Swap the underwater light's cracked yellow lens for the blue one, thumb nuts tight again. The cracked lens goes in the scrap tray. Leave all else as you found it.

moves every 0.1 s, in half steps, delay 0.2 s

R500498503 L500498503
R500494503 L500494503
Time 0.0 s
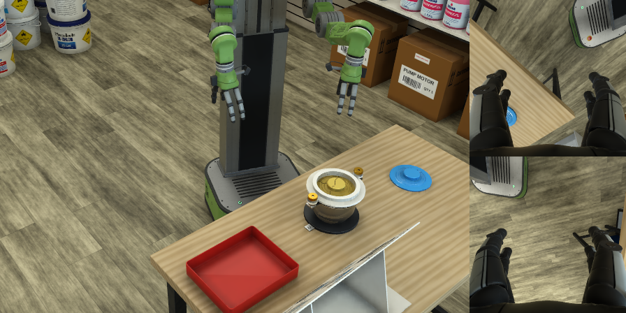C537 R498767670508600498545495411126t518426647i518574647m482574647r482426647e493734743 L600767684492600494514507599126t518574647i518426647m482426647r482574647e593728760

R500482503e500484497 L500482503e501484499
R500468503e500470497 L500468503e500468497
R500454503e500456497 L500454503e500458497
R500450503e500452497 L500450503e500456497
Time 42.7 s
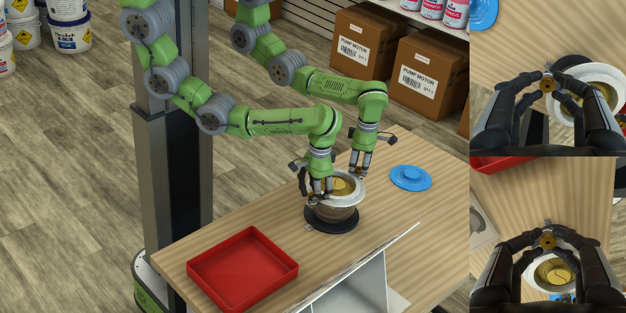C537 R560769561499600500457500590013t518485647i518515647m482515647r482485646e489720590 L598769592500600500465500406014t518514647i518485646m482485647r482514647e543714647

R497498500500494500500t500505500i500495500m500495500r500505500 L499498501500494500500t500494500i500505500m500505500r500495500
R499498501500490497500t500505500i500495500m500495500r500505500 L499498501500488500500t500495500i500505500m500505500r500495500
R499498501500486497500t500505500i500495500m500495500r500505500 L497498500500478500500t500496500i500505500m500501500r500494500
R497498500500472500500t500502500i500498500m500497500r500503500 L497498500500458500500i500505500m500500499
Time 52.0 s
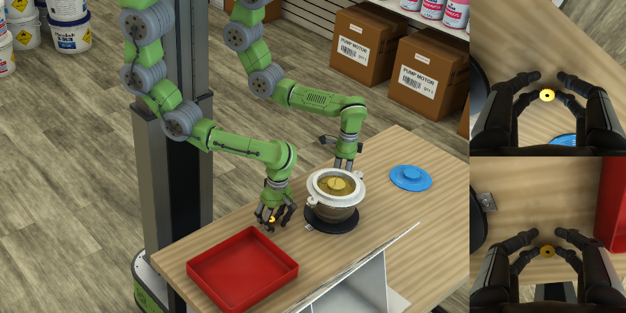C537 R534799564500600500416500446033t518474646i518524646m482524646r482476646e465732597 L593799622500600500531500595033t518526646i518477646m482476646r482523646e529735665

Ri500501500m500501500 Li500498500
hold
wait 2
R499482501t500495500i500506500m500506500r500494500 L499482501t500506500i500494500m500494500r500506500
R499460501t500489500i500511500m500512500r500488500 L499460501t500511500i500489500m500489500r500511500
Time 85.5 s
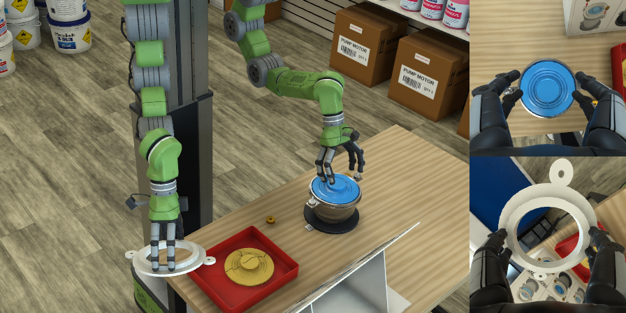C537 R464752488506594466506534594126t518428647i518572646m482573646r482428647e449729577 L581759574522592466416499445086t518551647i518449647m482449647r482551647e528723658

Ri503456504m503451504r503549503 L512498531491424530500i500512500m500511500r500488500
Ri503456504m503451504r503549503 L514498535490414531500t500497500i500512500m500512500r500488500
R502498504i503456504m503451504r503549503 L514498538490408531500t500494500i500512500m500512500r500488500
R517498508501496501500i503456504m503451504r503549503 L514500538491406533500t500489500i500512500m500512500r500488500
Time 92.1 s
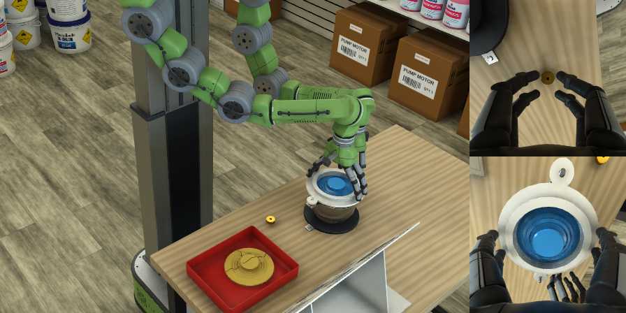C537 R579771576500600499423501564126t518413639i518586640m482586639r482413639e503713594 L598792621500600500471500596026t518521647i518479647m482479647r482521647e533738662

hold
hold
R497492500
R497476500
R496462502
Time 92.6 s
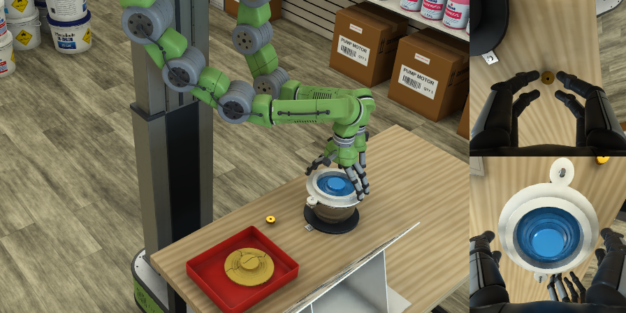C537 R579771576500600499423501564126t518412638i518588638m482588638r482412637e503713594 L598792621500600500471500596026t518521647i518479647m482479647r482521647e533738662

R496458502
R496466502
R497480500
hold
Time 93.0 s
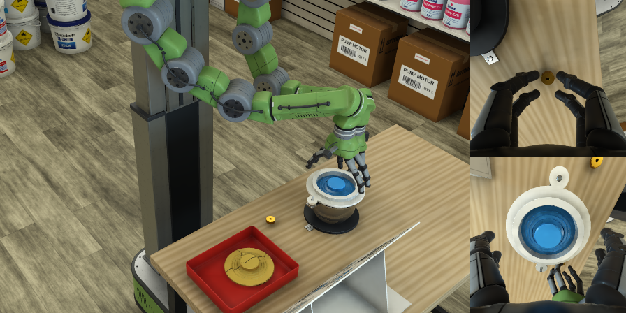C537 R579763577500600499423501564126t518412638i518588638m482588638r482412637e504712594 L598792621500600500471500596026t518521647i518479647m482479647r482521647e533738662

R497496500
hold
R497498500
hold
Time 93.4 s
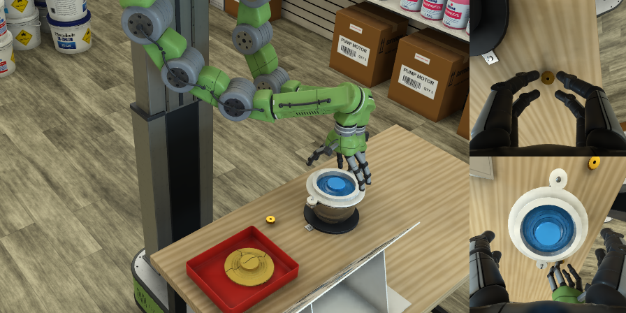C537 R579762576500600499423501564126t518412638i518588638m482588638r482412637e504711594 L598792621500600500471500596026t518521647i518479647m482479647r482521647e533738662

R487498499500494500500t500506504i500494504m500495503r500504503
R466498495500476500500t500511507i500489507m500490507r500510507
R439496489500456500500t500513508i500487508m500488508r500512508
R409496483501434501500t500510505i500487505m500488506r500512506
R389496480501420501500t500508503i500487503m500487504r500513504
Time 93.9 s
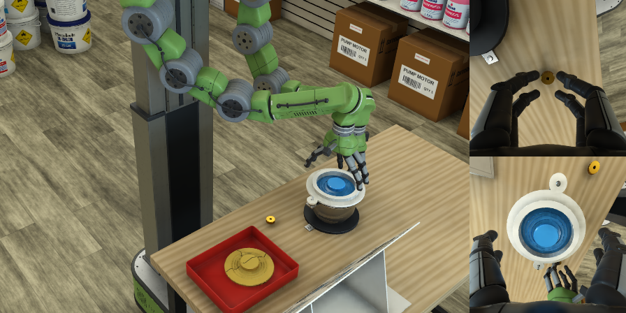C537 R574762576500600499415501553126t518420643i518581643m482582642r482417642e498715594 L598792621500600500471500596026t518521647i518479647m482479647r482521647e533738662

R383496480501414501500t500506501i500490501m500488502r500512502
R385498479500414503500t500504500i500489500m500489500r500511500
R385502479500414503500t500504500i500489500m500489500r500512500
R399522481502424504500t500506500i500489500m500489500r500512500
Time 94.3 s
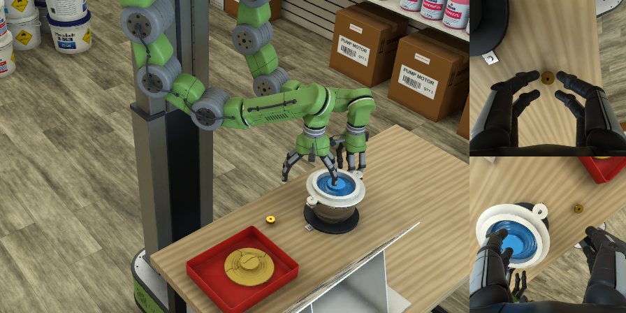C537 R551761571502600499400501496120t518430647i518566647m482567647r482433647e477721596 L597792621500600500471500596026t518521647i518479647m482479647r482521647e533738662

R429562488502446504500t500510500i500488500m500489500r500512500
R459594491500468503500t500510500i500488500m500489500r500512500
R482608496t500509500i500488500m500489500r500512500
R494602500t500508500i500488500m500489500r500512500
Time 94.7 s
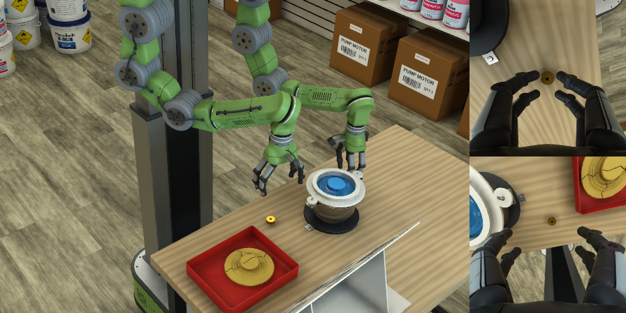C537 R533770568500600500414500449096t518440647i518552647m482553647r482448647e463726599 L597792621500600500471500596026t518521647i518479647m482479647r482521647e533738662

R497578503t500509500i500488500m500488500r500512500
R499550501t500509500i500488500m500488500r500512500
R499524501t500510500i500488500m500488500r500512500
R496506502t500510500i500488500m500488500r500512500
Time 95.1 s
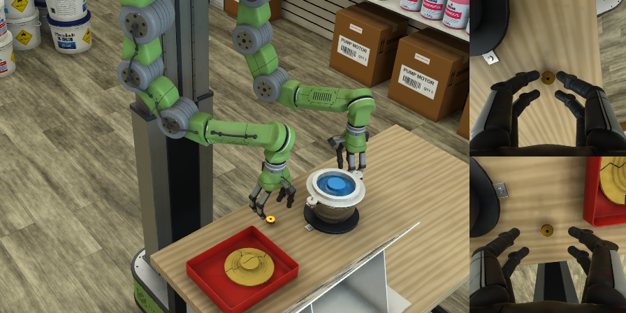C537 R532790567499600501416500446071t518451647i518537647m482540647r482462647e462732599 L598792621500600500471500596026t518521647i518479647m482479647r482521647e533738662

R497500500t500510500i500489500m500488500r500512500
Rt500512500i500494500m500494500r500505500
Rt500512500i500496500m500494500r500505500
Rt500513500
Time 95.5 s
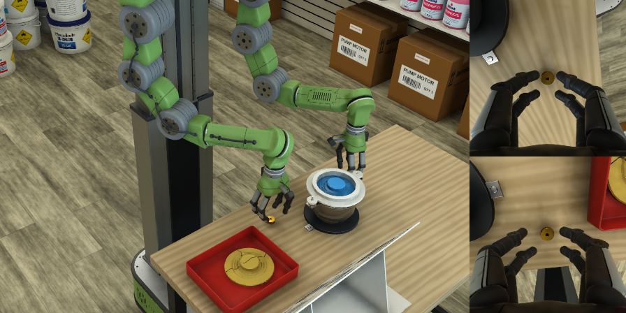C537 R531792567500600500415500447042t518465647i518523647m482525647r482477647e461732599 L598792621500600500471500596026t518521647i518479647m482479647r482521647e533738662

Rt500505499i500491498m500491498r500509498
R496500502t500502500i500498500m500498500r500502500 Lt500498500i500502500m500502500r500498500
R497510503t500505500i500499500m500498500r500502500 L497508500t500495498i500506498m500506498r500494498
R499522501t500508498i500493498m500492498r500507498 L497522500t500498500i500501500m500501500r500499500
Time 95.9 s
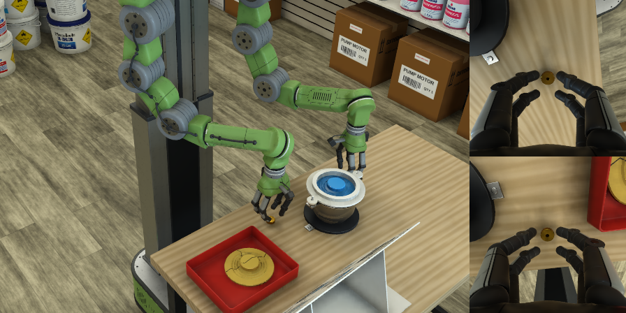C537 R532792567500600500415500447026t518476647i518518646m482519646r482482646e461732600 L598792621500600500471500596026t518521647i518479647m482479647r482521647e533738662

R500524500t500502499i500501500m500499500r500500501 L500526500501500499500i500501500m500501500r500500501
R500522500t500502500i500501501r500499501 L500522500i500499501m500499501r500501501
R497518500t500500501m500504501 L497518500500500500500
R496516502 L497514500
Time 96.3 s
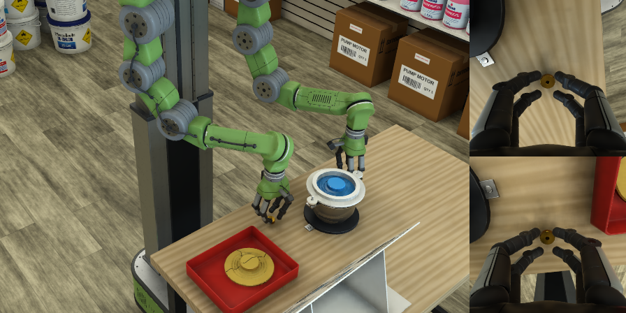C537 R532797567500600500415500447021t518480646i518517646m482516646r482483646e462733599 L598797621500600500471500596021t518518647i518482646m482482646r482519647e533738662

R497510500r500499500 L499508501
hold
hold
R499500501
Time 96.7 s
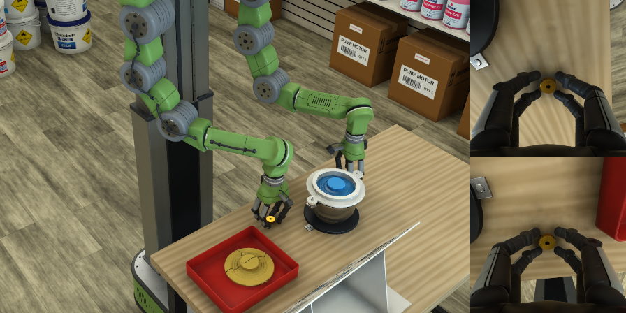C537 R532799567500600500415500447021t518481647i518518647m482518646r482482647e462733599 L598799621500600500471500596021t518518647i518481647m482481647r482519647e533739662

Ri500501500
Rt500504500i500495500m500496500r500505500 Lt500495500i500505500m500505500r500495500
Rt500505500i500494500 Lt500494500
Rt500505500m500495500r500505500 Lt500494500i500505500m500505500r500495500
Rt500505500i500494500m500495500r500506500 Lt500494500i500505500m500505500r500495500
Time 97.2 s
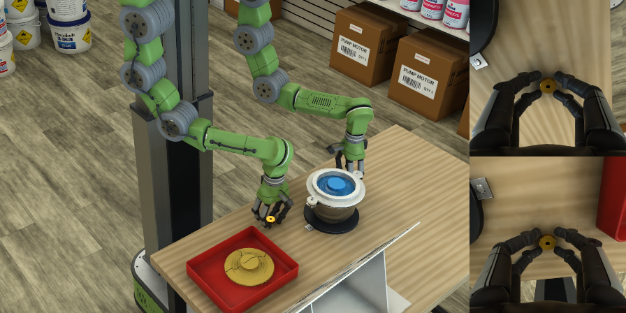C537 R532799567500600500415500447015t518484647i518516647m482516646r482485647e461733600 L598799621500600500471500596014t518515647i518484647m482484647r482515647e533739662

Rt500505500i500494500m500495500r500505500 Lt500494500i500505500m500505500r500495500
Rt500505500i500494500m500495500r500506500 L497500500t500494500i500505500m500505500r500495500
Rt500505500i500494500m500495500r500506500 Lt500495500i500506500m500505500r500494500
Rt500505500i500495500m500495500r500505500 Li500506500m500506500r500494500
